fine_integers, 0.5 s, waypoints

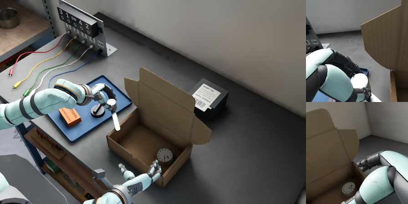R 362 -153 158, 61 63 -48, 72 -70 -2, 81, tips 13 -10 103, 18 89 104, 3 90 105. L 487 85 126, 31 -43 -85, -81 -59 0, 24, tips 12 -21 104, 17 -57 105, 2 -59 105. Base. Camera 63 -451 928, 49 41 -76, 65 -76 1
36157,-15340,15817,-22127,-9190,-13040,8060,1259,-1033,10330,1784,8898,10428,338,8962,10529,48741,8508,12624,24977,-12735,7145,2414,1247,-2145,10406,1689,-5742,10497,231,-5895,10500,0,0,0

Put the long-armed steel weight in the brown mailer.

36190,-15465,15818,-22118,-9198,-13058,8060,1258,-1031,10331,1784,8896,10429,337,8961,10529,49191,-6497,11614,24315,-13570,7042,951,1503,-4865,9317,1665,-3902,9883,329,-4750,10114,-15,14,0
